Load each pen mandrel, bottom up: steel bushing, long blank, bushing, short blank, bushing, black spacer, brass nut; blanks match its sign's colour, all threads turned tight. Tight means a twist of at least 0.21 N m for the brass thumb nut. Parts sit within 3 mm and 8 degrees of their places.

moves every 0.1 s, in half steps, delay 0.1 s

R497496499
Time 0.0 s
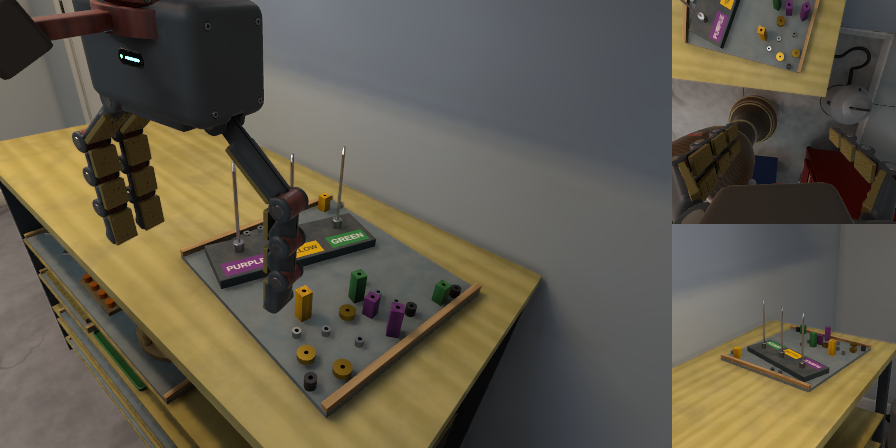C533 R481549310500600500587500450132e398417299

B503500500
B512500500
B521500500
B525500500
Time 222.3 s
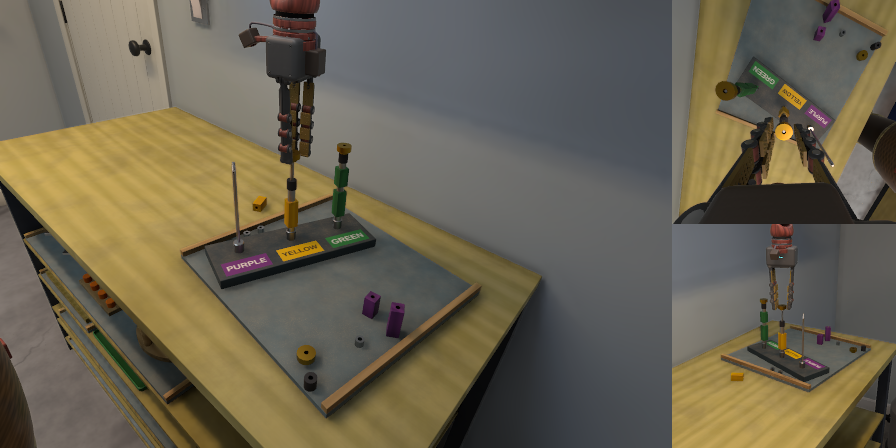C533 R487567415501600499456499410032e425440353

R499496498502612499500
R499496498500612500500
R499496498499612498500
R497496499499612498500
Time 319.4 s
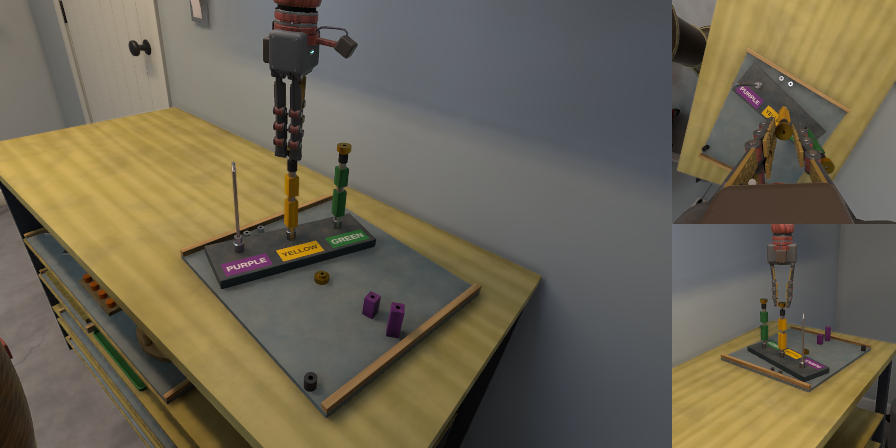C533 R487565415499600500524500597026e425439353

R500506500
hold
R499496498
hold
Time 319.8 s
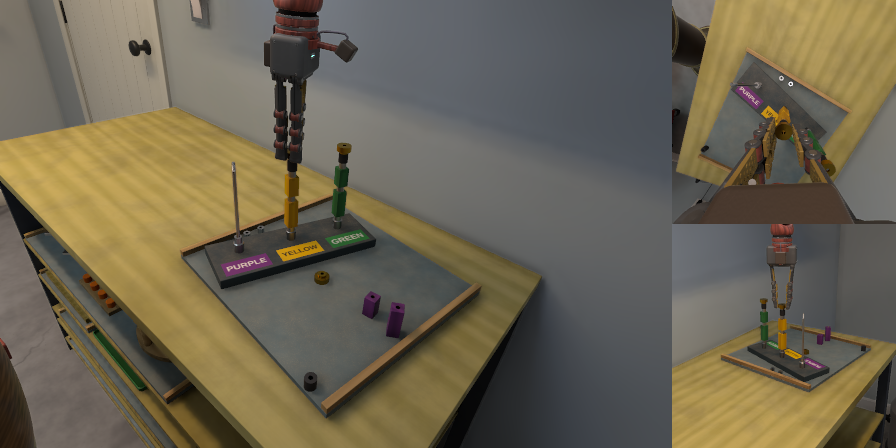C533 R487567415499600500524500597026e426440353

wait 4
R499496498499542498506
R499496498499586498500
R499496498499610498500
R499496498500610500500
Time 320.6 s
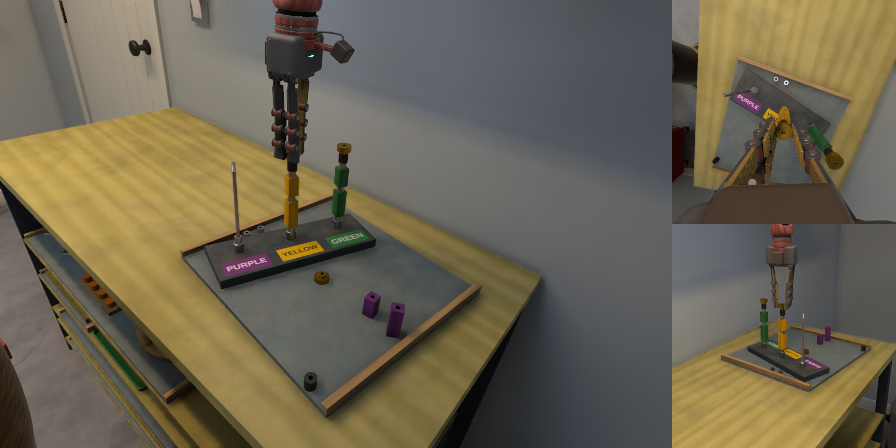C533 R487567415500600500550500586026e426439353

R499496498498610501500
R499496498498610501500
R499496498498610501500
R499496498499610498500
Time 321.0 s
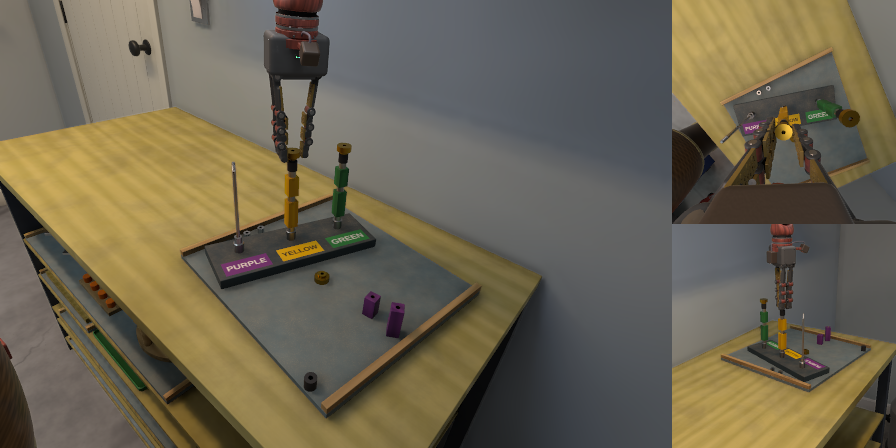C533 R487567415499600500596501527026e426440353

R499496498499612498500
R499496498498612501500
R499498498498610501500
R499498498500610500500
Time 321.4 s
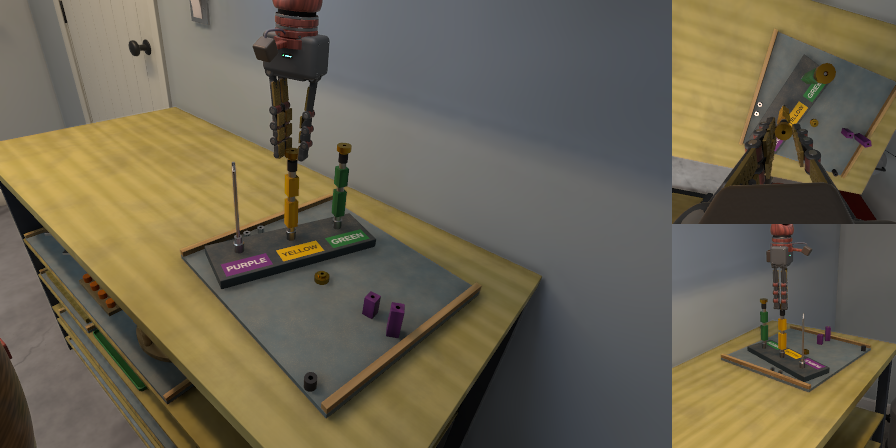C533 R487567415499600500587500451026e426440353

R499498498499610498500
R499498498499612498500
R499498498499610498500
R499498498499610498500
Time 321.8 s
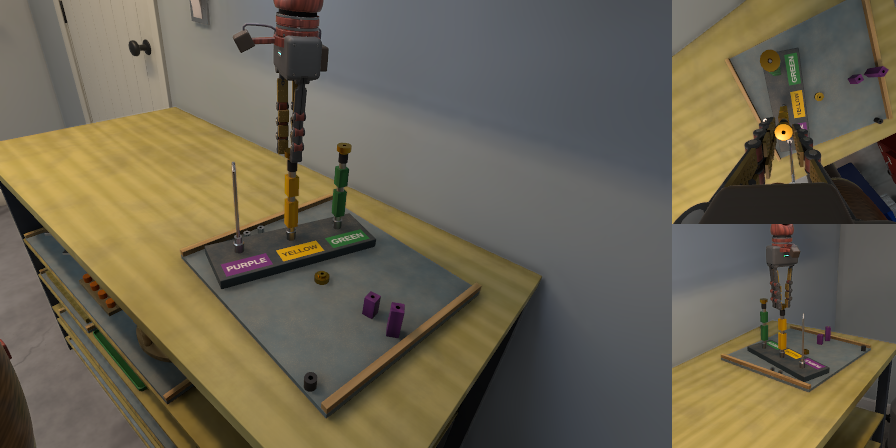C533 R487567415499600500529500404026e426440353

R499498498497610499500
R499498498498612501500
R499498498500612500500
R497498499499610498500
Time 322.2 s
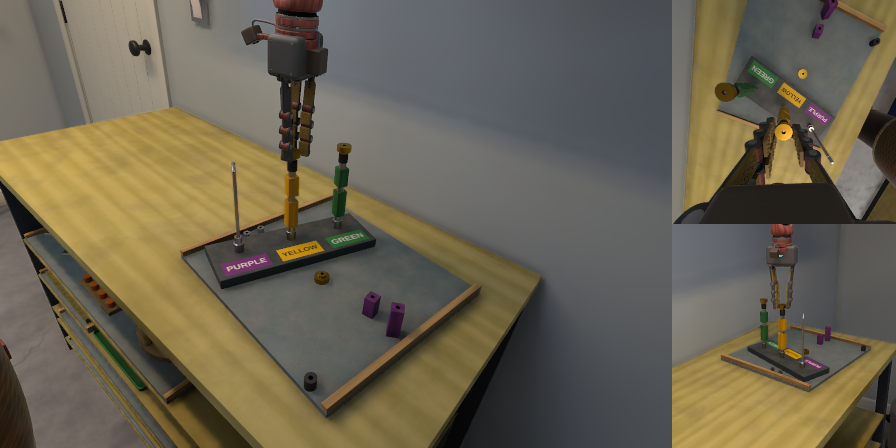C533 R487567415499600500454499411026e426440353

R497498499497610499500
R497498499497610499500
R499498498500610500500
R499498498500610500500
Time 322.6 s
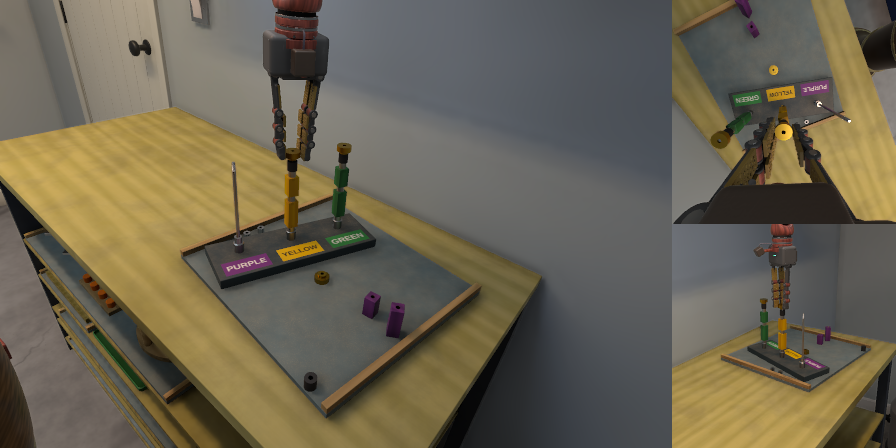C533 R487567415499600500405499469026e426440353

R500498500500612500500
R500498500498604501510
R500498500498572501507
R499498498500528500500
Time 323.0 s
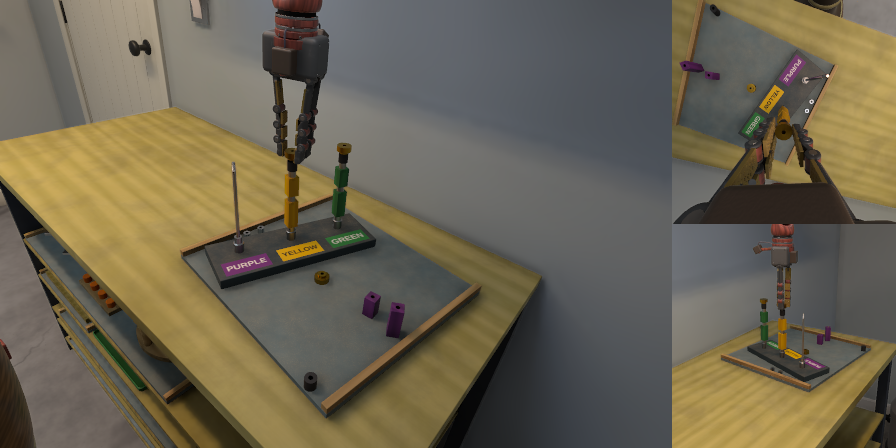C533 R487567415499600500410499543026e426440353

R499498498502466499500
R498496497502414499500
R498494497502386499500
R496496497502380499500
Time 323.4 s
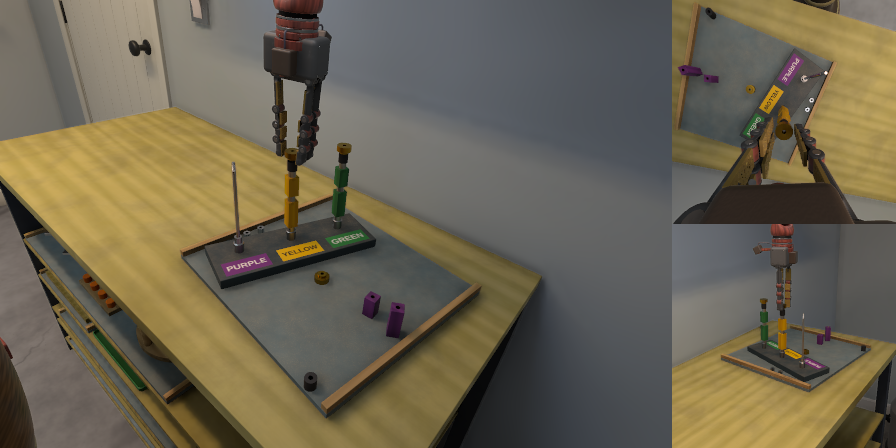C533 R487567415499600500405499530033e426440353

R497498499500380500500
R499498498500380500500
R499496498501380502500
R499496498503380501500
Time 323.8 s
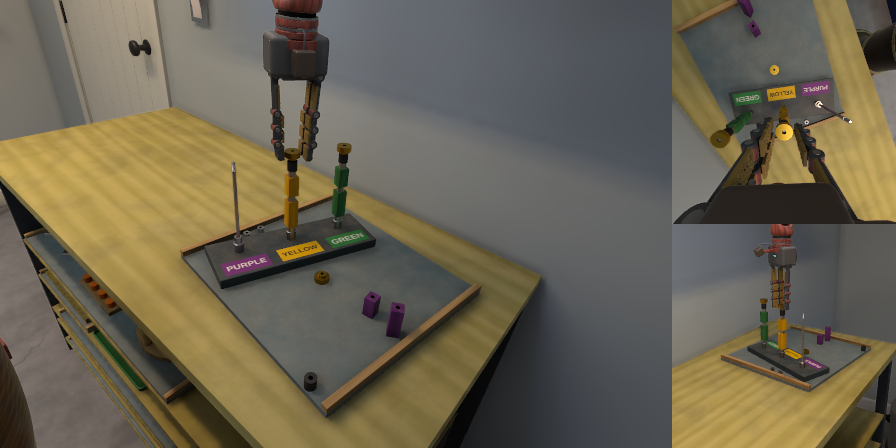C533 R487567415499600499414499449033e426440353

R499496498503380501500
R499496498502380499500
R497496499502382499500
R497496499502382499500
